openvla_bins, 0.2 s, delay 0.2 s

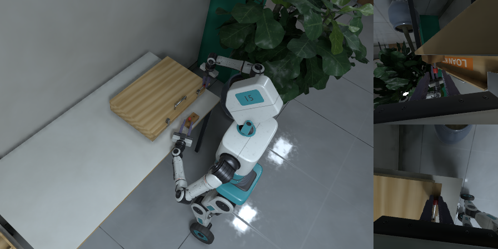R 133 -287 2193, -13 56 82, 77 57 -26, 16. L 10 -12 2044, 27 -77 58, -95 -30 5, 40. Base. Camera 2528, 13 -56 -82

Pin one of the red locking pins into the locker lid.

128 128 128 128 128 128 0 128 128 128 128 128 128 79 128 128 128
